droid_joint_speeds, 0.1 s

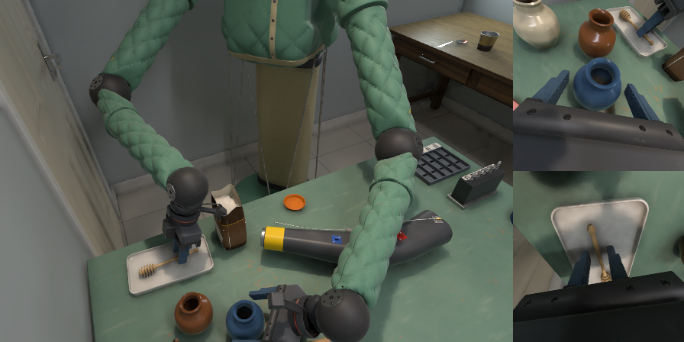R joints 57 14 -75 82 -138 93 100, 829 61 25, 21 -16 -97, 61 79 0, 29. L joints 39 30 -26 64 92 -82 100, 924 291 52, 8 -82 -57, -100 -10 0, 94. Torso joints 779. Camera 1201 445 719, -69 -31 -65, -40 92 -2

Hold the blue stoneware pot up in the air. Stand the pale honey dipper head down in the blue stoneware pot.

[-0.01, 0.01, -0.01, -0.02, -0.01, -0.03, -0.01, 0.74, -0.02, -0.03, -0.01, -0.02, -0.02, 0.03, -0.03, 0.17, 0.000]
